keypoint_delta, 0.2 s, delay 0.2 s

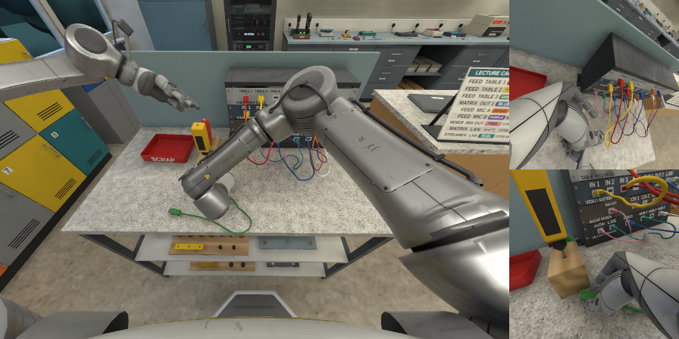R -161 535 415, -54 73 42, 62 1 78, 9, tips 15 30 136, 17 62 137, 7 47 80, -11 43 71. L -183 245 480, 85 42 -32, -1 -59 -81, 16, tips 15 -28 134, 16 -74 135, 7 -47 81, -11 -43 71. Base. Head 0 48. Camera 1412, 0 74 67, 100 0 0

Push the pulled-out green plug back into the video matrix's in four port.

R500504501507501509496501496t504522493i503482492m500500495r500500495 L500500501500503504500498496t500500501i500500500m500500500r500500499 B500500500 E500499
